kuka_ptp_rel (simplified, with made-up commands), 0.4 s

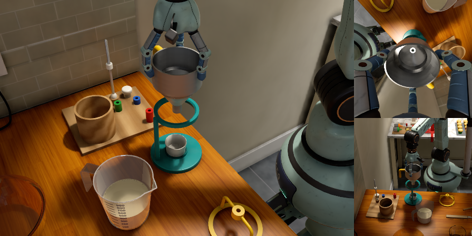R joints 3 -7 102 1 77 36, 361 -20 284, -1 0 -100, 77 -64 -1, 102, tips 0 -61 147, 51 29 147, -50 28 147. Torso joints 270. Base. Camera 410 620 713, -6 -74 -67, -100 7 0

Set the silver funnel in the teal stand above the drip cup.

PTP_REL {A1 0.12, A2 0.71, A3 2.99, A4 0.03, A5 -3.69, A6 -0.17}
GRIP(87.5)
